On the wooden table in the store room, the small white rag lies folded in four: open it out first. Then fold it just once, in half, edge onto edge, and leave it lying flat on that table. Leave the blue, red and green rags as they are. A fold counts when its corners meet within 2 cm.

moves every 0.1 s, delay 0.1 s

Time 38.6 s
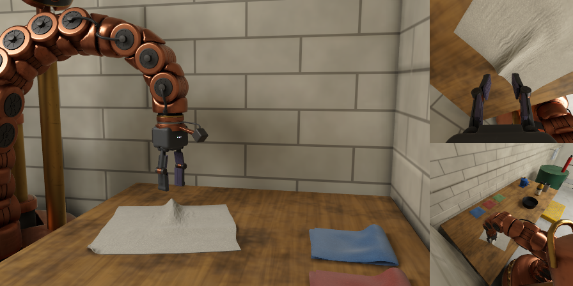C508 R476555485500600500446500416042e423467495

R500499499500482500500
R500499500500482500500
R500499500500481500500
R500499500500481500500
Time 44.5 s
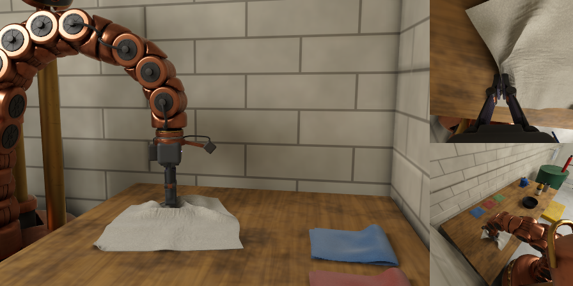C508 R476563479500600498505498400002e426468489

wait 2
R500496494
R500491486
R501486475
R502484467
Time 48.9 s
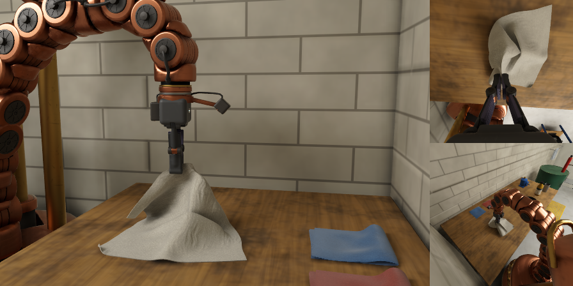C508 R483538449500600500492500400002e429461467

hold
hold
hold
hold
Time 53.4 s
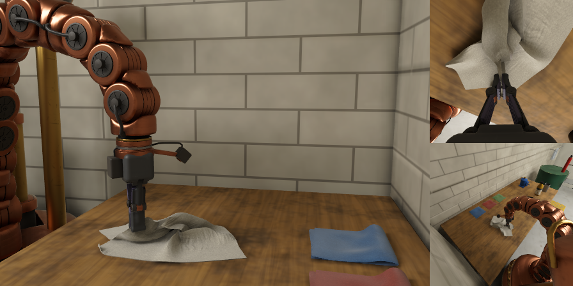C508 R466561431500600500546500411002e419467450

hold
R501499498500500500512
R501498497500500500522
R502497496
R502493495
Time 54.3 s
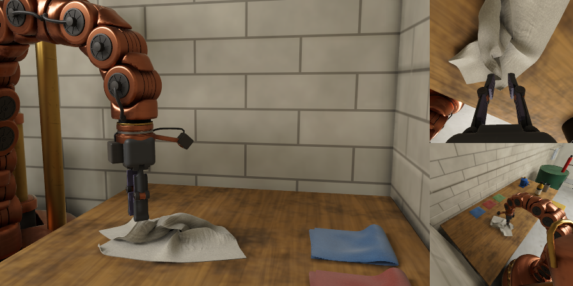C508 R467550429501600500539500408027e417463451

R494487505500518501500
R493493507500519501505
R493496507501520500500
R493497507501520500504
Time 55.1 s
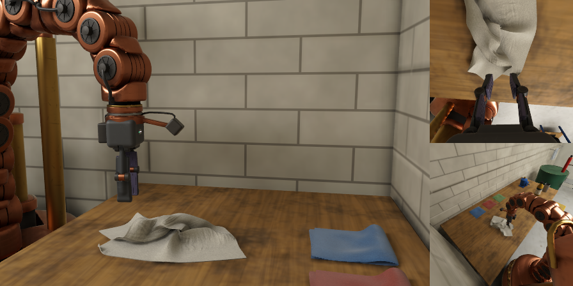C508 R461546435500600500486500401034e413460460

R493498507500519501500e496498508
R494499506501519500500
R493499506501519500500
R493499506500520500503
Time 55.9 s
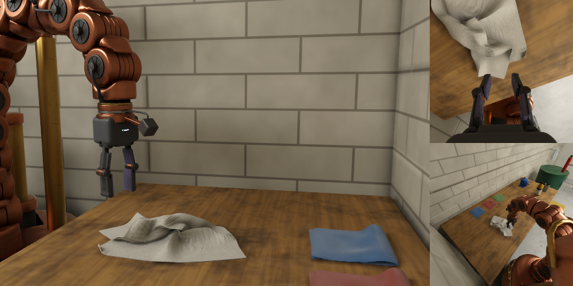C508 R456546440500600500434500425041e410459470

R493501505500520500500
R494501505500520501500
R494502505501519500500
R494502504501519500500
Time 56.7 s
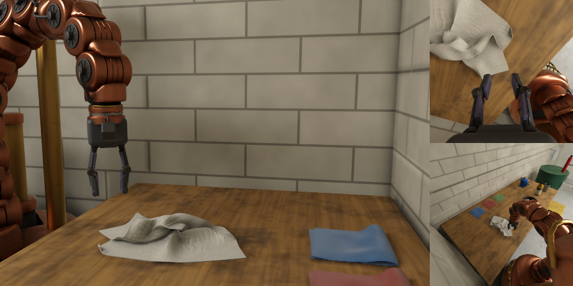C508 R450547444500600500404500473041e408461479

R494502504500520500500
R493502504500520501500
R494503504501519501500
R495502504500517500500
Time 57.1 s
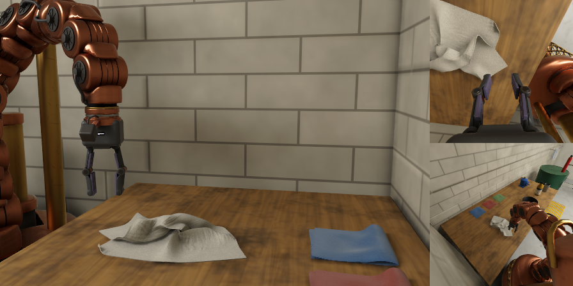C508 R448548446500600500400500502041e408462484

R496501503500513500500
R497500502500508500500
R499500500500504500500
hold
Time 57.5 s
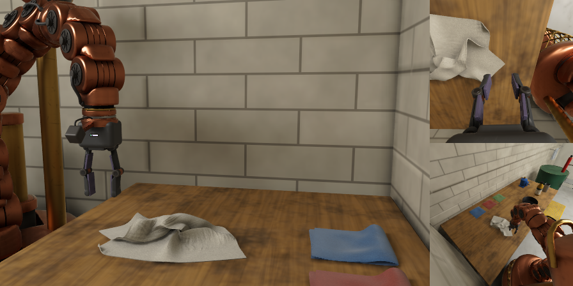C508 R446549447500600500401500516041e408463486

hold
hold
R500507499500500499500
R500515499500500498496
R499525499500499498500
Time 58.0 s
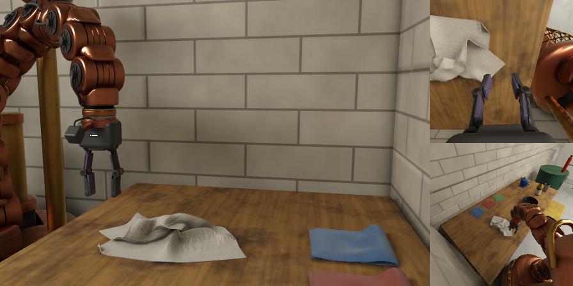C508 R446551447501600500401501516041e408464486

R498532500500499498500
R499532500
R500526500499500499500
R499519500
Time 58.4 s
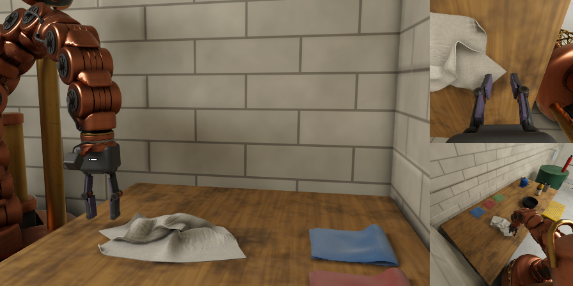C508 R446563447503600500401503515037e411468483

R500512500
hold
R500501501500500500494
R501501500
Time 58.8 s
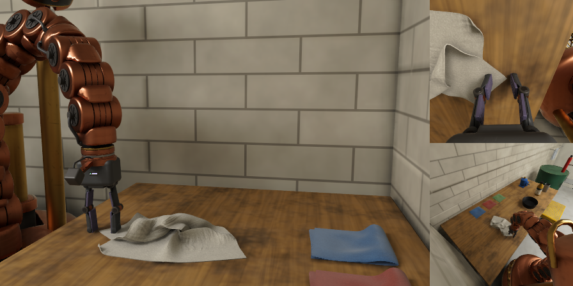C508 R446567447503600499401503515037e411469483

R502501500500500500489
R503501500
R503501500500500500490
R503501500
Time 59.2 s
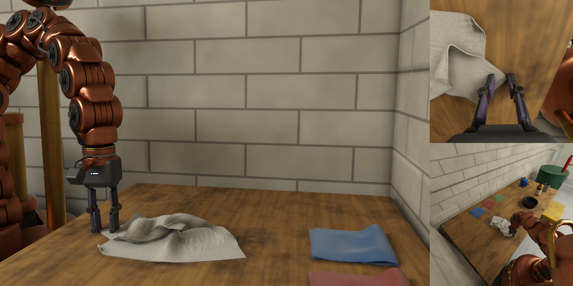C508 R447567446504600499401504515024e412470483

R503501500501500501490
R503501500
R503502500500500500494
R503502500
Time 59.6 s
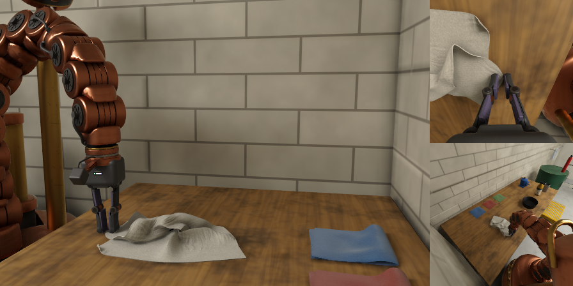C508 R449567446503600500401503515011e413470482

R503501500
R504501499
R504501499
hold
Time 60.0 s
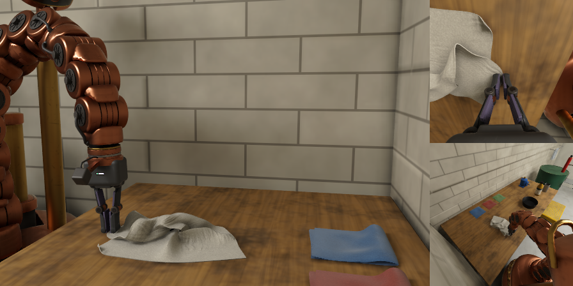C508 R450567446504600499401504515006e414470482

hold
R500501500500500500495
hold
hold
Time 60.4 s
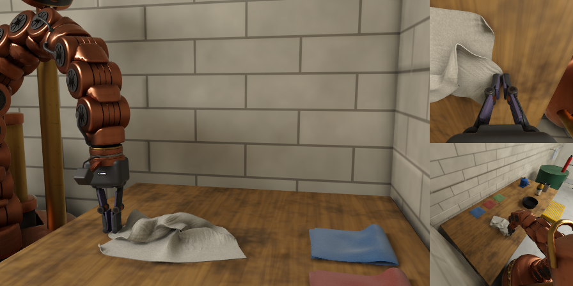C508 R451567446504600499401504515002e414470482

R499501500
hold
hold
hold
R500497500
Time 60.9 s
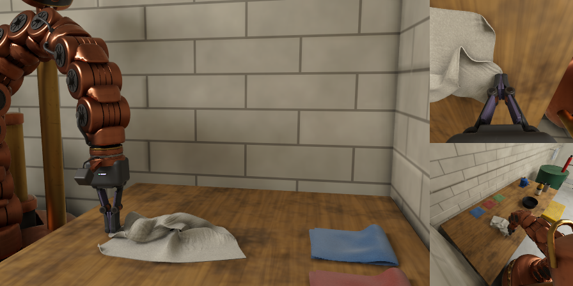C508 R451567446504600499401504515000e414470482

R501493500
R502491499
R502491499
R502494499
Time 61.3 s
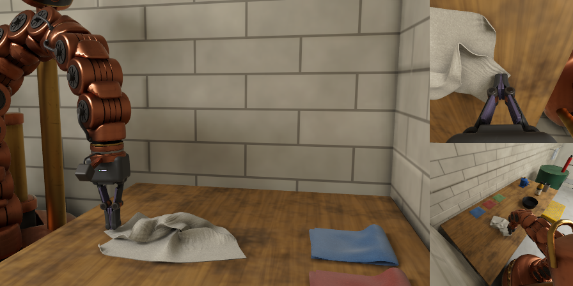C508 R451564446504600499401504515000e414469483

hold
hold
hold
R498498500501500501514
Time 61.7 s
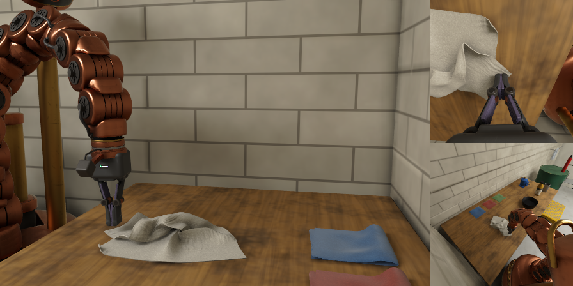C508 R452563446504600499401504515000e414469483

R496496500501500502528
R494495501
R494495501500500501537
R495495500500500502500
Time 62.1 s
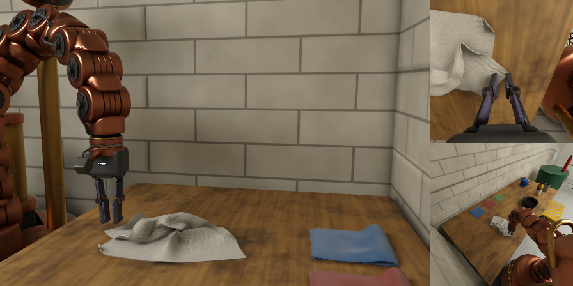C508 R449562446502600500401502515022e413468483

R496496499
R497497499
R498499500
hold
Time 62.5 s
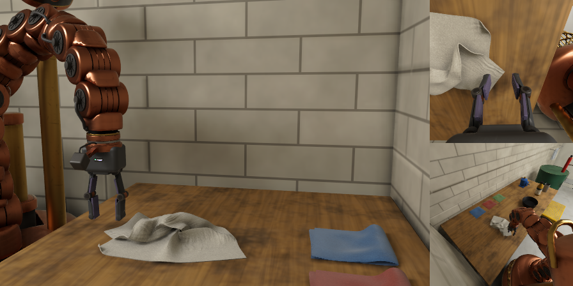C508 R448560446500600500401500515042e412468484

hold
R500504500500498499496
R500508500500497498494
R501512500500498498500
R500515500500498498500
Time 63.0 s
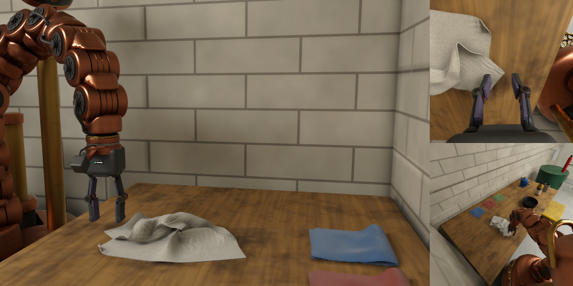C508 R448563446502600500401502513037e412468482

R499513500
R499509500
hold
hold
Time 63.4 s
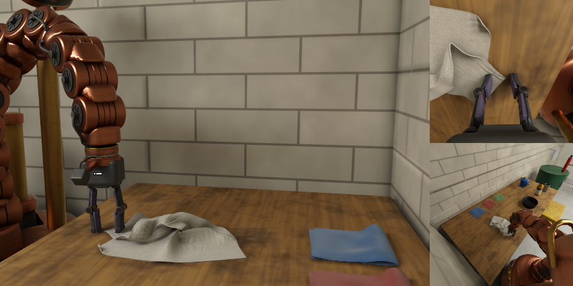C508 R448567446504600500401503511037e413469481

hold
hold
R502501500500500499494
R503501500500500497488
R503501500
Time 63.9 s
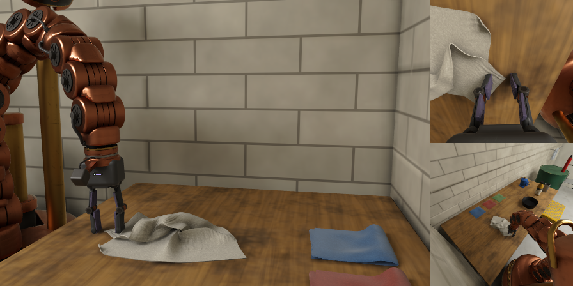C508 R449567446505600500401505511034e412469481

R504502500500500499487
R505502499
R505502499
hold
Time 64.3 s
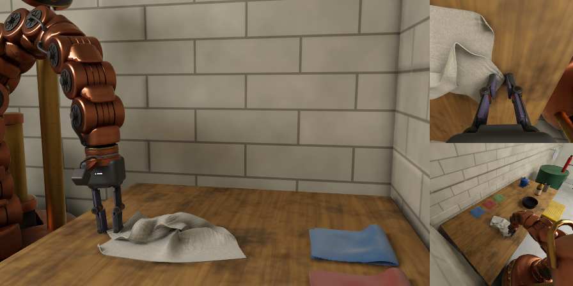C508 R450567446506600500401506511019e412469481

hold
hold
R502502500500500500493
R504502500500500500491
R505502499
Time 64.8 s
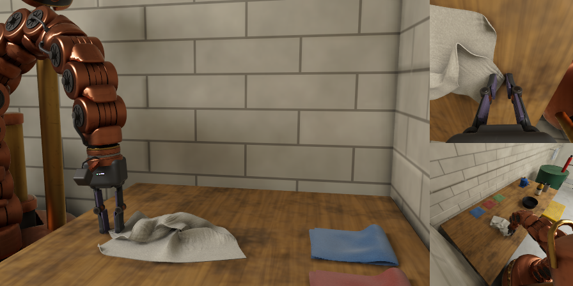C508 R451567446506600499401506512014e413469481

R504502500500500500493
R503502500
R503502500
hold
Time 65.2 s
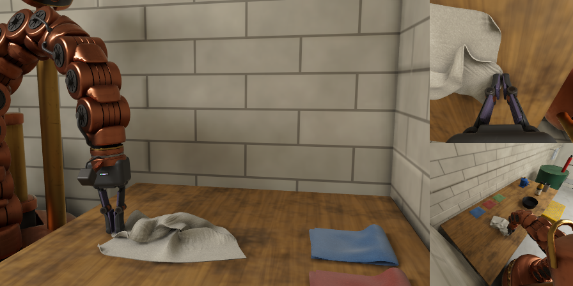C508 R452567446506600499401506511005e414470481

R501502500500500500495
hold
hold
R499502500
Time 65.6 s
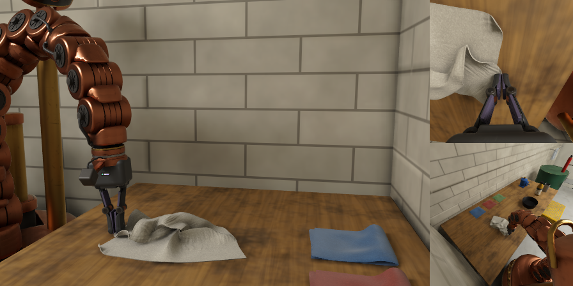C508 R453567446507600499401507511002e414470481

hold
hold
R500500500
R501497500
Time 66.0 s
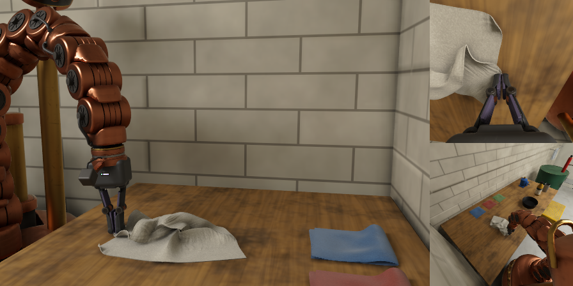C508 R453567446506600499401507511002e414470481

R502494500
R503492500
R502494500
R501497499
